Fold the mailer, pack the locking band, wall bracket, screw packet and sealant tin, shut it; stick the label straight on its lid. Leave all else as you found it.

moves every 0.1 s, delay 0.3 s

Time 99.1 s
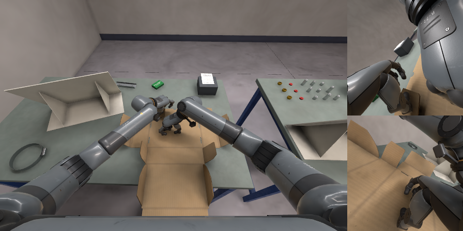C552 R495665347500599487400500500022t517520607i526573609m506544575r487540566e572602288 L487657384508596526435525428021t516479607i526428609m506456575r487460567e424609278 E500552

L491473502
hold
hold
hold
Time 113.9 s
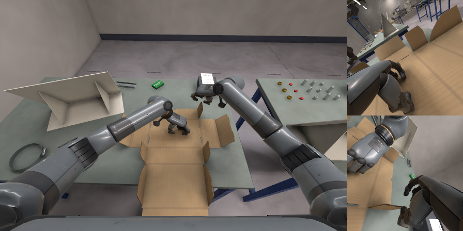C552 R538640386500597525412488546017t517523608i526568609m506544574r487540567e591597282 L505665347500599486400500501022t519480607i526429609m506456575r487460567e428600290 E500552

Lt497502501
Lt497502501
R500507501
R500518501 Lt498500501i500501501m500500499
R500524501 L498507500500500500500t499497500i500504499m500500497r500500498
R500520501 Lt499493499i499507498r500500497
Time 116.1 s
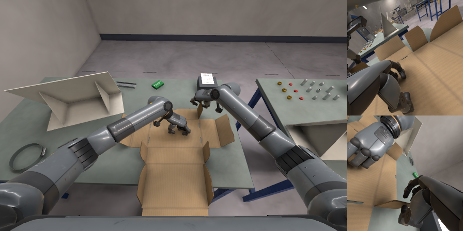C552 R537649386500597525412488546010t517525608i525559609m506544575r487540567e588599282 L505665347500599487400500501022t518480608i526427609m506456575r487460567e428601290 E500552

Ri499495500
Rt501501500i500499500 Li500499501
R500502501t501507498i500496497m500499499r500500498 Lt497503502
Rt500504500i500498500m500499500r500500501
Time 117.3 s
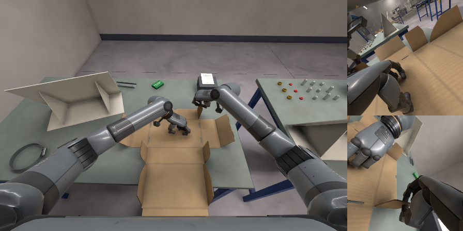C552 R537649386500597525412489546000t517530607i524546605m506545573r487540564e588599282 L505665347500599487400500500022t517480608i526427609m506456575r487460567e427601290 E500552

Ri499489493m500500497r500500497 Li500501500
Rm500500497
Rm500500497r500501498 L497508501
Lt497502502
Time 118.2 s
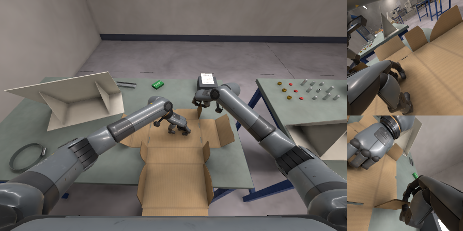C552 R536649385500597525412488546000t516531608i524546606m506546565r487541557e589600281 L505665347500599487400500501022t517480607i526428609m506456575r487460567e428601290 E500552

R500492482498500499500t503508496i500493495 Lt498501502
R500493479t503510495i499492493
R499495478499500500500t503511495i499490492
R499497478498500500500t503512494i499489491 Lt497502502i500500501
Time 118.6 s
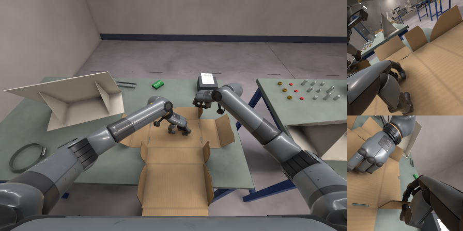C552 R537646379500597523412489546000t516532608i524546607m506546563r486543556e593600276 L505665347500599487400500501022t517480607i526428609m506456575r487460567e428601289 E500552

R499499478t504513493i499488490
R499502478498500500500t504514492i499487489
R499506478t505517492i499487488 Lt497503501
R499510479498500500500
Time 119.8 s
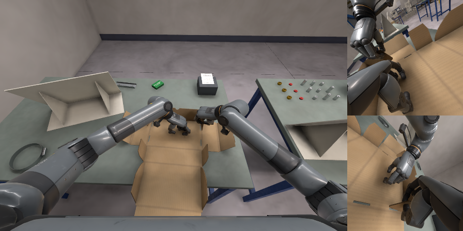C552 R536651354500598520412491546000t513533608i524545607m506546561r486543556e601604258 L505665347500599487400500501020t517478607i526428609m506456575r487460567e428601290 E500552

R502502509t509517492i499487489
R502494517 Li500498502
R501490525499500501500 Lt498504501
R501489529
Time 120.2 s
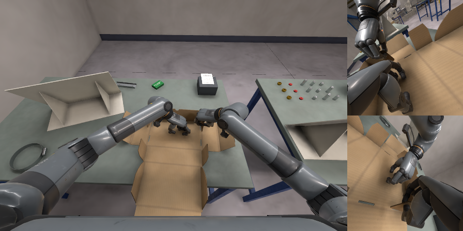C552 R536651354501598520412491546000t513533608i524545606m506546561r486543556e601604259 L506665348500599487400500501021t517479607i526429609m506456575r487460567e428601290 E500552

R501492528501500500500 Lt499503500
R500495525
R500498515501500500500 Lt499504501i500497502
hold
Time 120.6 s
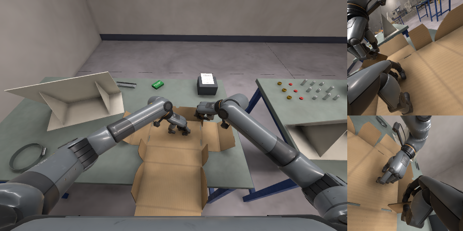C552 R537645363500598519412491546000t514532608i524545607m506546563r486543556e599602267 L506665347500599487400500501021t516480607i526429609m506456575r487460567e428601290 E500552

hold
Rt507517492i499487488 Lt500506501i501495502
Rt504508497i500493495 Lt500513503i501488504
Rt500499500i500499500 Lt500521509i502479511
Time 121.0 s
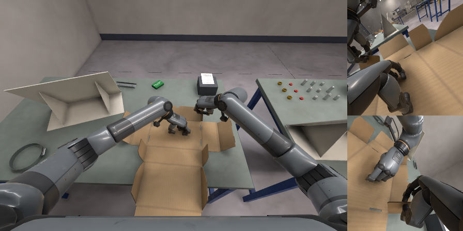C552 R537644367500598520412491546000t515532609i524545607m506546563r486543556e598601270 L505665347500599487400500501022t516480607i526429609m506456575r487460567e427601289 E500552

Ri500501501 Lt500525512i502474515
Rt500498500i500502501 Lt501524511i502474513
Rt500498499i500503500 Lt501517506i502479507
Rt500497499i500503500 Lt501506502i502478501
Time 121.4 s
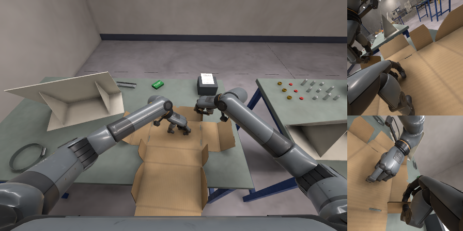C552 R537644368500598520412490546000t514531609i524546608m506546563r486543556e598601270 L506663348501599488400501501037t517492615i527421618m506456575r487460567e428600290 E500552

Rt501493499i501514500m500499505r500498504 L502524497t499495502i502478497
R504503503t502490499i502519501m500498507r500497506 L502523497t500491503i501491497
Rt502487500i502521501m500498507r500498507 Lt499488503i500504499
Rt502485508i502519502m500500506r500499506 L498521497t499483503i500506502
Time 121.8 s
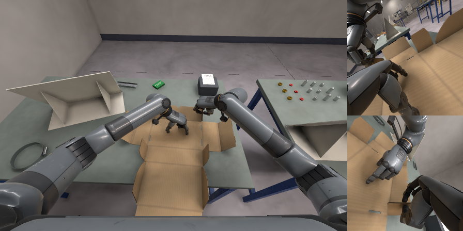C552 R537644368500598521412490546005t514527608i524551608m506545564r486543557e598601270 L506662349500599488400500501068t518512620i529399625m506456575r487460567e428600291 E500552

Rt501485514i502518509m500500505r500500505 Lt499467503i498525504m500500497r500500497
R500503504t500482514i501518516 L497521497t501454500i497540501
Rt500483508i501515513 Lt501449498i496545499m500500497r500500497
Rt500485501i501516506 Lt502449497i496544497m500500497r500500497
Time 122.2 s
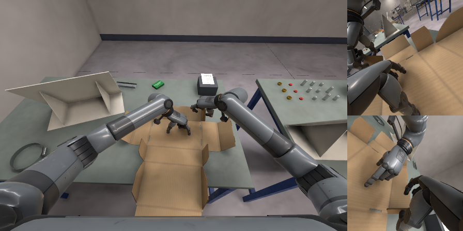C552 R537644368500598521412490546035t517510616i527578612m506544573r487540565e599601270 L506662349499599488400499500067t518511622i529398625m506456574r487460566e428600291 E500552

Rt501491498i501513500 Lm500500497r500500497
Rt501494498i501509499 Lt502478497i499520496m500500497r500500497
Lt501498500i500506498m500500497r500500497
Rt500499500 Lt498536502i502474499m500500505r500500506
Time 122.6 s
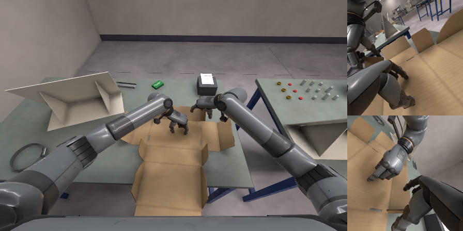C552 R536644368500598521412490546065t517491623i528600625m506544575r487541566e598601271 L506661349501599488400501501018t517476624i526427627m506456570r487460562e427600292 E500552

R498501503t500501501 Lt498543502i503466499r500500506
L489523499t498549500i503463498
Lt498553498i502474496m500500502
Lt498559494i500501500r500500501
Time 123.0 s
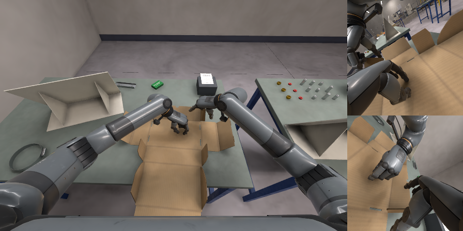C552 R536644368500598521412490546069t517488622i529604624m506544575r487541566e598601271 L507661349503599488400503501014t519467621i527417625m506456573r487460565e427600291 E500552

Lt498560491i499510502
Lt498556487
hold
R499502503 Lt499501499i499509502
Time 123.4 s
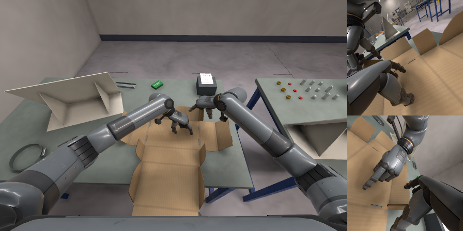C552 R536644368500598521412490546068t517489623i529604624m506544575r487541566e597601271 L506662349499599488400499501065t518510622i528402624m506456575r487460567e427600292 E500552

R503502502 L495518499t499494501i499513503
R504502501 L495518499t498489503i498515503
R501498502 L495518499i498516503
R500491503 Lt498484504i498518503
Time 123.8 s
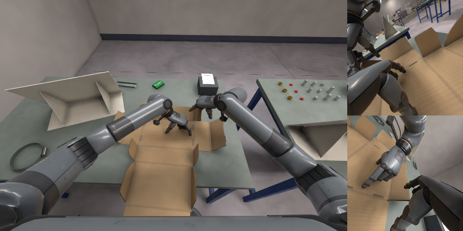C552 R536644368500598520412490546068t517489623i529604624m506544575r487541566e598601270 L506662348502599487400503501080t518522618i529397623m506456575r487460567e427600290 E500552

R501483503 Lt498483503i498520503
R501476502 L496517499i498522503
R504480497498502503500 L496511499t497489501i498524503
R510491489495506508500 L497502499t496492500i497526503
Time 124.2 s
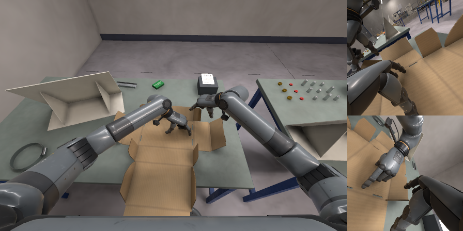C552 R537639368500598521412490546068t517489623i529604624m506544575r487541566e600600270 L506663348503599487400503501074t517517617i529396623m506456575r487460567e428601290 E500552

R513499482493509511500 L493498502499501503500i498526502
R513501480493509512500 L487499506498501503500t498500498
R510501479493509512500 L483500509497501502500t500504499
R508502479493509512500 L482499510497502502500t502506501i500503501
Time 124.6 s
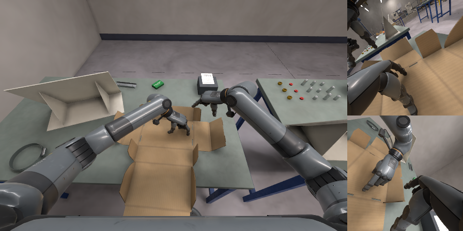C552 R540633362492598515417485554068t517489623i529604624m506544575r487541566e603599264 L505661347501599486400501501051t515502622i527414626m506456575r487460567e426600289 E500552

R507502480493509511500 L484499511497502502500t502502500i500497501
R507503479493509511500 L485499511497502501500t502498499i501487500
R506504479493509512500e499507472 L486498510497502501500t501497500i501486499
R504504479493509512500 L485498510498502501500i501488498
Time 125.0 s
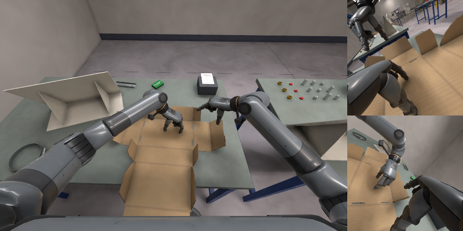C552 R543634352476597507429477567068t517489623i529604624m506544575r487541566e607601251 L498660351498598481400499504050t516505623i526422626m506456575r487460567e427597292 E500552

R502504479493509512500 L485498510498502501500
R501505479493509512500 L485498510497502501500
R501506480493508512500 L486498510497502501500i500499500
R501506480493509512500 L485499510497501501500
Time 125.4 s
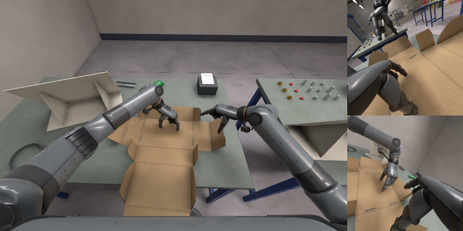C552 R545635343459591502444473578068t517489623i529604624m506544575r487541566e606604239 L491660355497597477400498507054t517502623i528407625m506456575r487460567e429594295 E500552

R500507479493509511500 L489499507497501500500
R498507479494509511500 L496499503499501500500
R498507479494509512500 L499500500
R498507479493509512500
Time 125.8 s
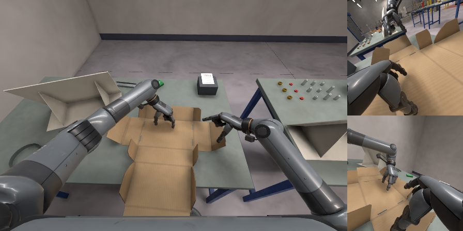C552 R544637333444583500460473588068t517489623i529604624m506544575r487541566e603606226 L485659359496596473400498509054t517502623i528406625m506456575r487460567e432590299 E500552

R498508479493508512500 L500505500
R497508479493508512500 L500511500
R498509480493509511500 L500514500
R498509481493509511500 L500514500
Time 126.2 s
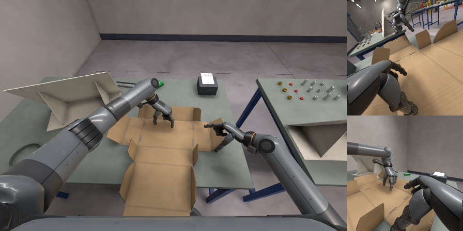C552 R543640324429571501477476594068t517489623i529604624m506544575r487541566e599606214 L485659359495596473400498510054t517502623i528406625m506456575r487460567e433590299 E500552

R497509481494509512500 L498515499
R496510480493509512500 Lt498497501
R491512486494506508500 Lt498496501
R484513496497502503500
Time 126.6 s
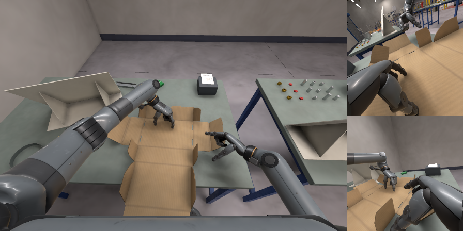C552 R542643316418558505494483598068t517489623i529604624m506544575r487541566e592606203 L486662361495596474400498510057t518504623i528407625m506456575r487460567e436590301 E500552

R479515503 Lt497495501
R478515505500500500500
R483510505 Lt496494501i500499501
hold
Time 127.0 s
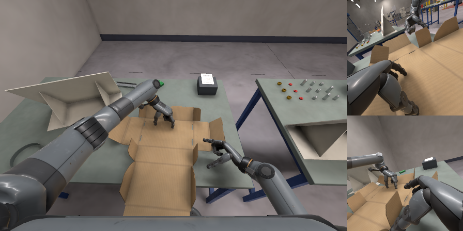C552 R535648312415552507501488599068t517489623i529604624m506544575r487541566e587606199 L486661361495596473401498510056t519504623i528407625m506456575r487460567e436589301 E500552

Lt495494500
Li500499500
Lt495494500
hold
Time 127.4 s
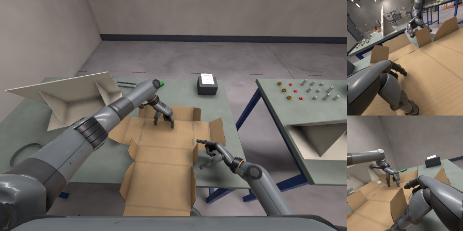C552 R531650313415552508501488599068t517489623i529604624m506544575r487541566e586608200 L486661361495596473401498510055t518503624i528406626m506456575r487460567e436589301 E500552

R500502503 Lt494494500i500500499
R500502504
Lt494493500
hold
Lt494492501
Lt493492501
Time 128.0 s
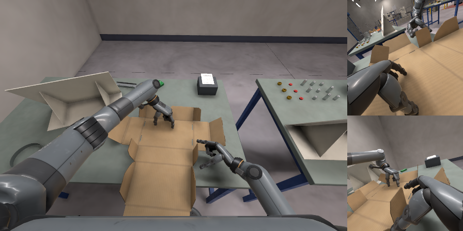C552 R531651313415552508501488599068t517489623i529604624m506544575r487541566e586608200 L486661361495596473400497510056t518503623i528406625m506456575r487460567e436590301 E500552

R499501503 L498513499
R491498503 L498505499t493491501i500501501
R483495503 L498496499
R481496502 L499489500
R483499501 L498486500t500499500
R486503500 L487491499502500499500t504505500
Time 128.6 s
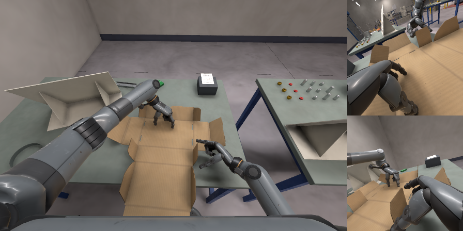C552 R528650312415552507501488599068t517489623i529604624m506544575r487541566e584609199 L485661360494596473400497509053t515500624i528405625m506456575r487460567e433590299 E500552

R488506500e489505502 L475498500503500499500t505506500
R493504501 L469502501503500499500
R497502501 L472504502502500499500t502503499
L485510501501500500500
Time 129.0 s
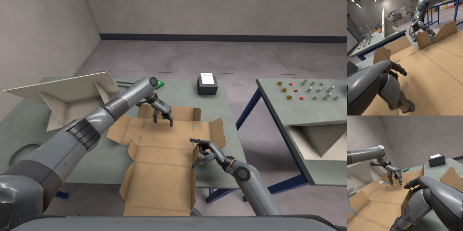C552 R522650313415552507501488599068t517489623i529604624m506544575r487541566e580611200 L481657359495597475400498509050t514498624i528406625m506456575r487460567e427591297 E500552

L497515499
L501516499
L500512500
L498512500t499498501
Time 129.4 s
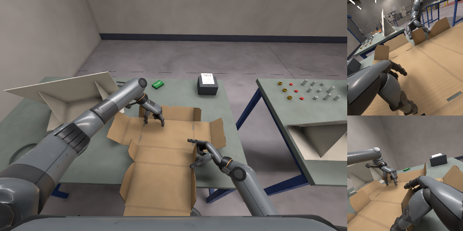C552 R521651313415552507501488599068t517489623i529604624m506544575r487541566e580611200 L472660360496597478400498509054t517501623i528406625m506456575r487460567e425592295 E500552

hold
Lt499497501
L498512499500499500500t498497500i500499499
hold
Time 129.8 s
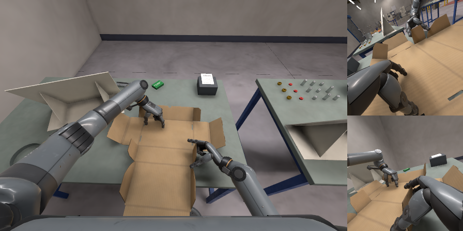C552 R520651313415552508501488599068t517489623i529604624m506544575r487541566e579611201 L472661361496598478400498510056t518503623i528406625m506456575r487460567e426591297 E500552

hold
Lt498496500
hold
R499501501 Lt498495501i500500501
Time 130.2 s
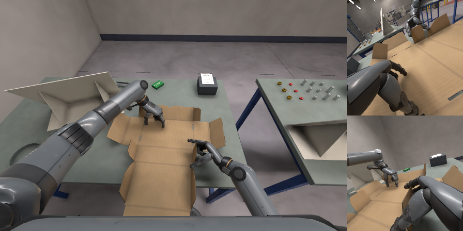C552 R520651313415552508501488599068t517489623i529604624m506544575r487541566e579611201 L472661361496598479400498509056t518503623i528406624m506456575r487460567e425592297 E500552

hold
hold
Lt497495501
hold
Rt500499500
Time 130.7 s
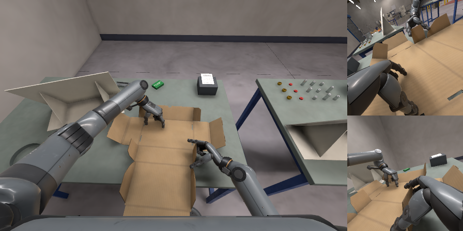C552 R520651313415552507501488599069t517489623i529604624m506544575r487541566e579611200 L472661361496598479400498509055t517502624i528406625m506456575r487460567e425592297 E500552

R499503503t499504501 Lt497495500
R498505505t499510501
R498504506t500510503i499490503m500500499r500500499 Lt497494500
R499499507t500504501i499492502m500500498r500500498 Li500501500
R501496509499500501500t500506502m500500497
R501494510500500502500t500508502i500497501r500500498
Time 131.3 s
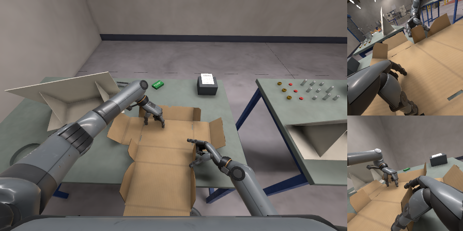C552 R520652314415552507501488599066t517491622i529603624m506544574r487541566e579612202 L472661361496598479400498509055t517502623i528406625m506456575r487460567e425592297 E500552

R501491512500500503500t500511503m500500498r500500498
R501490515500500504500t500513503i500499500
R501490517500500505500t500514503i500495501m500500499
R502489519501500506500t501510502i500492501m500500499r500500499 Lt496494501
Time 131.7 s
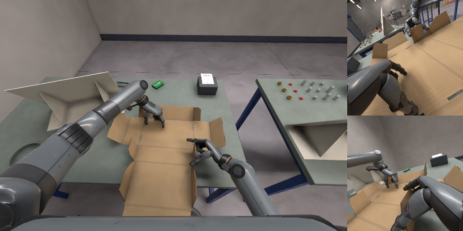C552 R520649317413549507501488599062t517492623i528597626m506544571r487541564e579613204 L472661361496598479400498508055t517502623i528405625m506456575r487460567e425592297 E500552

R502489521502500506500t501509502i500491501 Li500503501
R501490523503499504500t500508501i500493501m500500499 Lt496494501
R501491524503501503500t500510501i500493500r500500499
R503493525504503503500t500510501i500494500m500500499 Li500504500
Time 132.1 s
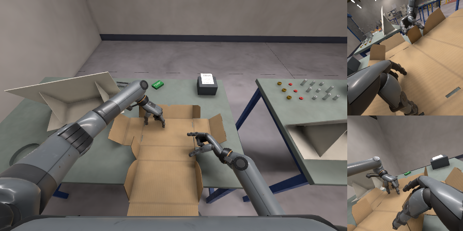C552 R520643324409541508502486599048t518501625i527588627m506544570r487541562e581615209 L472661361496598479400497508055t517502624i528404625m506456575r487460567e425592297 E500552

R502496519503503502500t500510501i500494500
R500499510t499510500i500495499m500500499r500501499 Li500505500
Rt499508499i500495499 L497512498t498494500
Rt500506499i500495499m500500499
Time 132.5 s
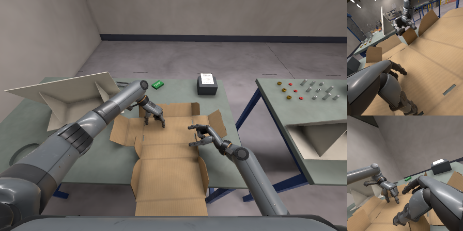C552 R521640332408538512505482598035t518511626i527580628m506544569r487541562e580617215 L473661361495598479400497508055t516502624i528405625m506456575r487460567e425592297 E500552

Rt500483497i502517498m500500506r500499506 L499501502500500500500i499505501
Rt500496499i501503499m500500505r500499505 Li499506501
Rt501516497i499485497m500500501r500500501 L500502501t500498500
Rt502536494i497465493m500500497r500500497 Lt502502500
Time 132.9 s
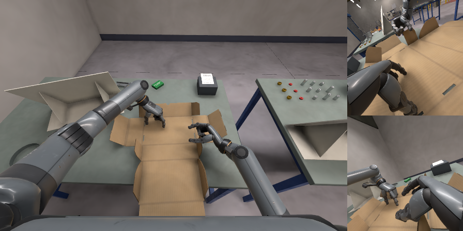C552 R521640332408538512505482598031t517514625i526579627m506543570r487541562e580617215 L473661361495598479400496508052t515499624i528406625m506456575r487460567e425592296 E500552

Rr500500497 Lt502503500
Rt499474500i503527501m500500504r500499503 Lt502504500i500501500
Rt498461503i504539504
hold
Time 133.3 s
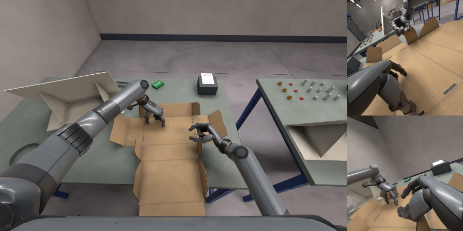C552 R521640332408538512505482598000t519538620i524555621m506543570r487541563e580617215 L473661361496598479400497508050t516499624i528409625m506456575r487460567e425592296 E500552

Li500500501
R501500500
Li500499500
R501500501500501501500 Li500498500
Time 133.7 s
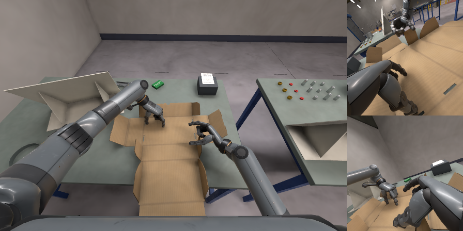C552 R521640331408538512505482598052t517500624i528593625m506543575r487540566e580617215 L473661361496598479400498508053t517501624i528408625m506456575r487460567e425592296 E500552

hold
R500500500500500500500 Li500498500
Li500497499
hold
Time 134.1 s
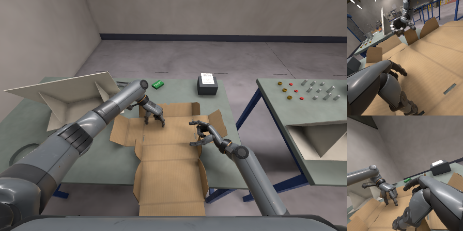C552 R522640332408537513506482598054t517498623i528594625m506544575r487540566e580617214 L473661361496598479400498508053t517501624i528408626m506456575r487460567e425592296 E500552

hold
Li500497499
R501499499
hold
R500500499
hold
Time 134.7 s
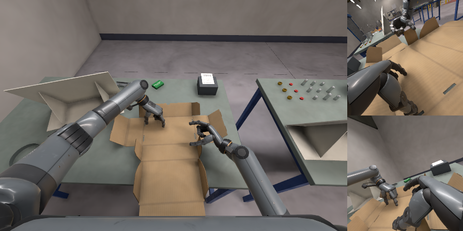C552 R522640331408537513506482598054t517498623i528594625m506544575r487540566e580617214 L473661361496598479400497508055t517502624i528405624m506456575r487460567e425592296 E500552

hold
R505495497500500499500t500497500i500503500 L500504499i500499501
R510490494501499497500t500492499i501508500 L500506498i500500501
R512490489502496493500t500489498i501510499 L500509497
R512492486503494490500i501507499 L501511497
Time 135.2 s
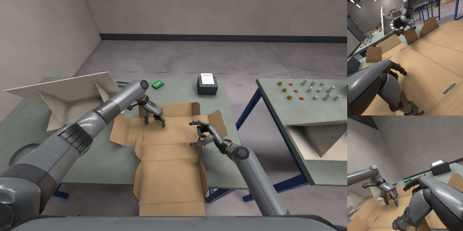C552 R522640331408538513506482598054t517498623i528594625m506544575r487540566e581617213 L473661361496598479400497508055t517502624i528405624m506456575r487460567e425592296 E500552

R510499486503495491500 Lt501499500
R507505490502496493500 L500512497t501498500
R503513494501498496500
R500518497 Li500498499
